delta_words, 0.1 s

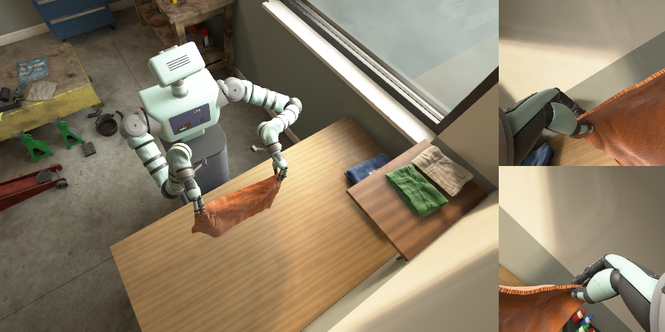R -145 882 309, 19 83 -52, 32 -55 -77, 0, tips 11 31 105, 19 43 106, 1 42 106. L 153 1006 496, 2 88 -48, -61 39 69, 0, tips 13 -29 106, 17 -43 106, 7 -41 106. Base. Camera 1342, 2 88 48, 100 -3 0

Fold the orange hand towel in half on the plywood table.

R left 2 down 25 away 5 tipaway 4 ccw 2 tipleft 1 open 1t504524490i496485493m503490495 L right 9 up 6 away 9 tipaway 4 cw 1 tipright 3 close 1t502473489i499516493m498509495 B500500500
